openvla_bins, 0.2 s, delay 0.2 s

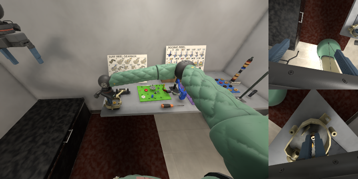R -194 103 743, -1 75 66, -86 -35 39, 9. L -533 -141 459, 0 75 66, 100 -4 5, 110. Base. Head -4 41. Camera 1431, 0 -75 -66

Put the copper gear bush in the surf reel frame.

128 131 130 128 128 128 0 128 128 128 128 128 128 255 128 128 128 128 128
